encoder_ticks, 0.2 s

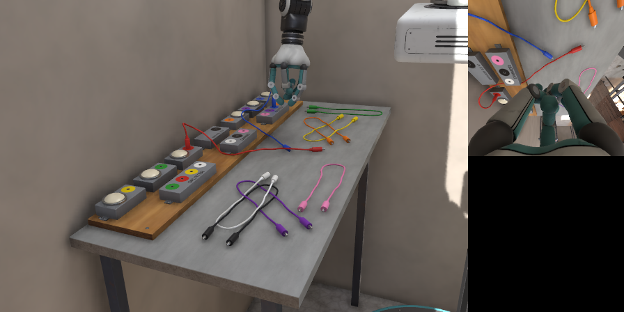R joints 17 36 124 -146 -27 8, 461 -53 141, 1 26 -97, -56 80 21, 22, tips 0 20 114, -5 5 130, 8 11 147, 15 -16 88, -14 -5 147. Torso joints 884. Base. Camera 78 1074 473, 41 -83 -38, -91 -42 -5
2239,2462,3458,382,1736,2142,22,0,20,114,-5,5,130,8,11,147,15,-16,88,-14,-5,147,884,0,0,2048

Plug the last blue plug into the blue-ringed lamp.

2228,2464,3457,378,1732,2138,25,0,26,107,-15,4,120,8,11,147,12,-17,93,-14,-4,146,884,0,0,2048
